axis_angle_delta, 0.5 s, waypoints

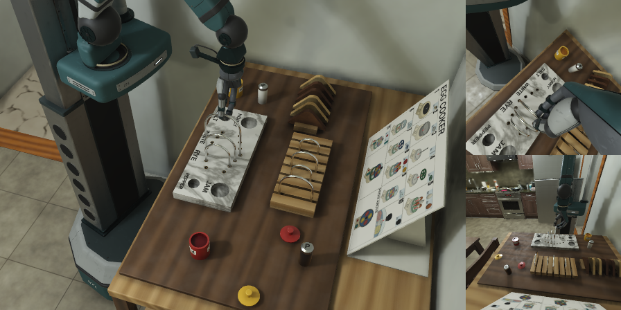R 448 33 173, 19 -57 -80, -24 76 -60, 4, tips 15 36 124, 21 54 125, 4 55 125. Base. Camera 1046 -739 1066, -40 55 -73, 81 59 0

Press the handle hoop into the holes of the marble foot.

position: 0.0 0.0 0.9; gripper: 0.1; thumb: 0.0 0.1 0.0; index: 0.0 -0.1 0.0; middle: 0.0 -0.1 0.0
base: 0.0 0.0 0.0
